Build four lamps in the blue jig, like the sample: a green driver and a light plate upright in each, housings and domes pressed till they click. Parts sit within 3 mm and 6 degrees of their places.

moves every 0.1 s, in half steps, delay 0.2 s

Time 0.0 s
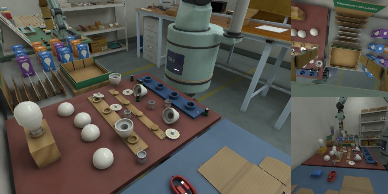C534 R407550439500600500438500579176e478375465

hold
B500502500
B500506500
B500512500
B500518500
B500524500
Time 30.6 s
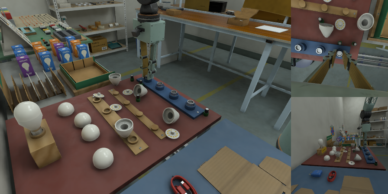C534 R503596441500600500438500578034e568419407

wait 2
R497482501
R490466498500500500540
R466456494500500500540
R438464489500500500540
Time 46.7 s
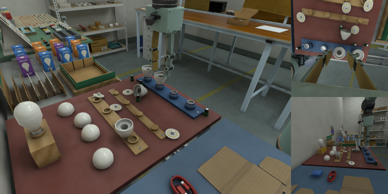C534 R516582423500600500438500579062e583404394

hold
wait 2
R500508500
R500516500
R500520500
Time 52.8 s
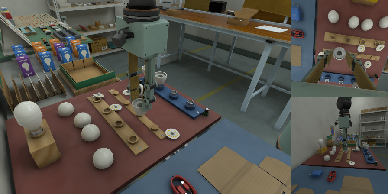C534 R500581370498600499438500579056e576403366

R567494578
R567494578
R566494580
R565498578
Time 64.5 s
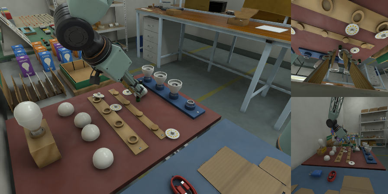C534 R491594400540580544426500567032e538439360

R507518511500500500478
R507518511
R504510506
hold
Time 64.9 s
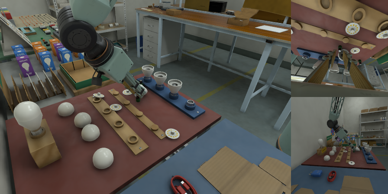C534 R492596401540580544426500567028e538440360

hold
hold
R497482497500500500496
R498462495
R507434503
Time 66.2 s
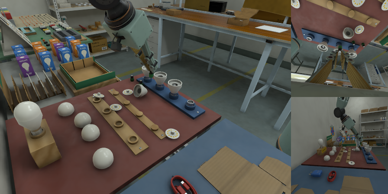C534 R510572417538581544425499567013e559417370

R514522514
hold
hold
R499500497
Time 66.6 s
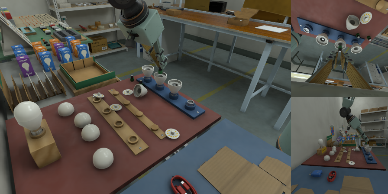C534 R516575423540581544426500567013e559418373

hold
hold
hold
R499512502
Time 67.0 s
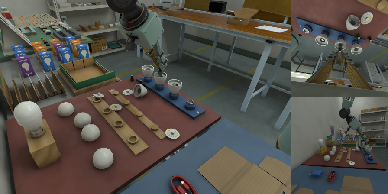C534 R516576422540580544426500567013e559418373

R501524503
R501534503
R500534500
R500528500
R500518500500498500510
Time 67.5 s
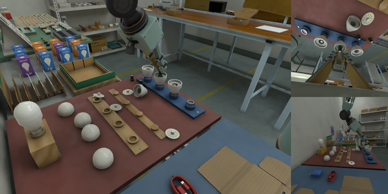C534 R516581423540580544426500567013e555421374

R500506500499500502505
R501502498499500502500
hold
R500500500
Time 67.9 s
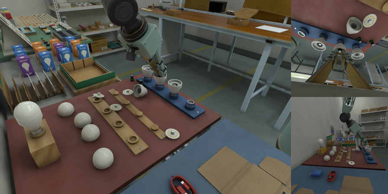C534 R516584423540580545426500567013e554423374

hold
hold
hold
hold
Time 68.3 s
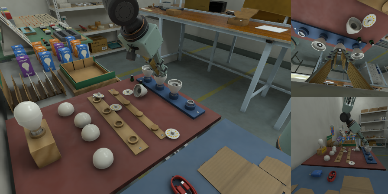C534 R516584423539580545425500567018e554422374

hold
R497482497501502498500
R489466494501504498540
R463468480501506496540
R434486465503510493540
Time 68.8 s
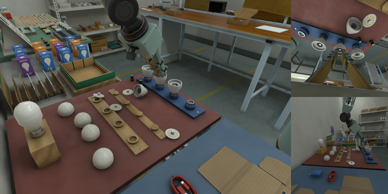C534 R516582422540580544426500567018e555421373

R413508452504514489540
R408518448504514489534
R405526447504514489500
R408530448506514489500
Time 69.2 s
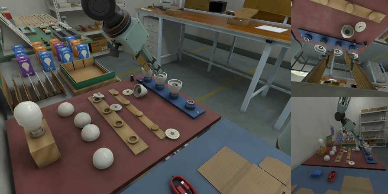C534 R502579415548577542432503573062e544433369

R418530456505512491500
R435528463505508493500
R461522479503504497500
R484520492503502499500
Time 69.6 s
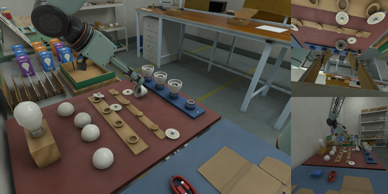C534 R484584405557572539439505579075e529454365

R498510499
hold
R500500500
hold
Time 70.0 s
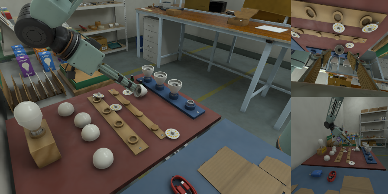C534 R480587403559571539441505580075e526458364

hold
hold
R520526514
R541550526
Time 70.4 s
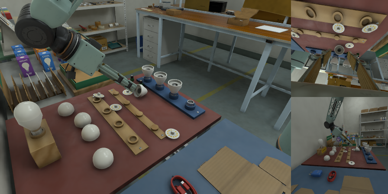C534 R480587403559571539441505580075e526458364

R548560533
R539548527500500500479
R525530518
R514516509
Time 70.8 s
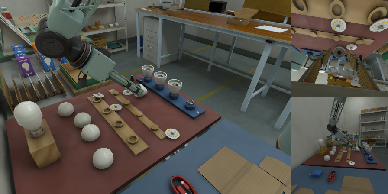C534 R489598408559570539441505580075e526459368

hold
R502502501
R500500500500500500496
hold
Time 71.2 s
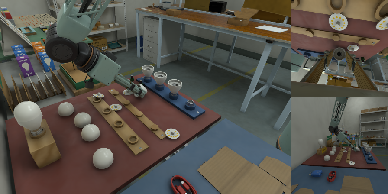C534 R490600410559571539441505580056e526459369

hold
R492484493497500501500
R485464488494500504500
R490438486489498513500
R504420489482498519500
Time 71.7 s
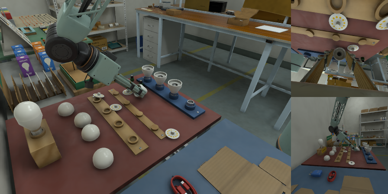C534 R490599409559571539441505580056e527458368

R523414485476498523500
R536422484476498523500
R548432482477500521500
R556440481477500521500
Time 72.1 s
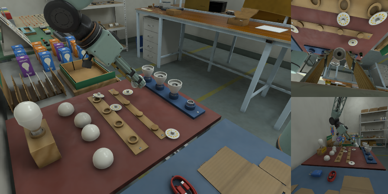C534 R490584406549581532438506578056e539439369

R565450480477498521500
R574456479477498521500
R581460477477498521500
R586464475475496521500
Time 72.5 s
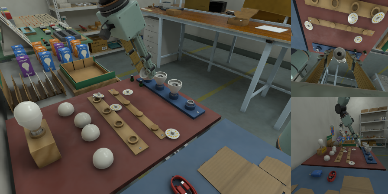C534 R504571402531593519434506575056e567410372

R589466474474496522500
R591468474474496524500
R597480475476496525500
R600500471474496524500
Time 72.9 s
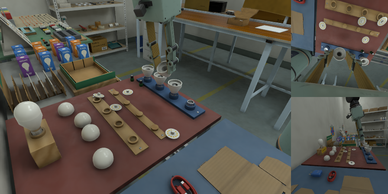C534 R519564397516599507431506572056e587397373

R581522477477496521500
R552536485481498516500
R531548490484498513500
R526550493487498512500
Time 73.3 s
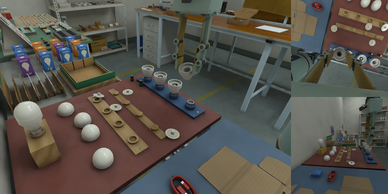C534 R540564390494599489428503569056e611386377

R521546495489498513500
R514544497491498514500
R507544498491496512500
R504542500492498510500
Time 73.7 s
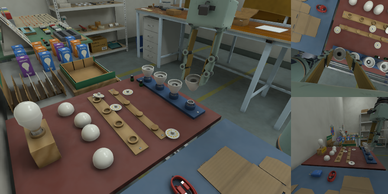C534 R544573389485597481427502568056e608388382

R504534500493498508500
R502524501495500507500
R502512501499500504500
hold
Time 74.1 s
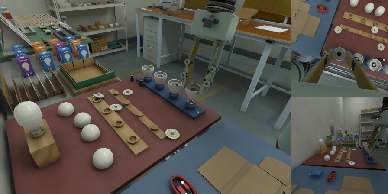C534 R545582389478594475426501567056e602392390

hold
R498500499
hold
hold
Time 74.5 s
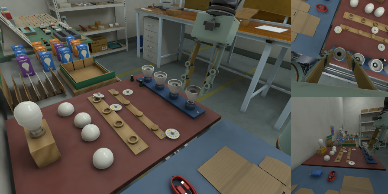C534 R545583389477594475426500567056e601393391

R500504500
R498510499
R498514499
R498512499
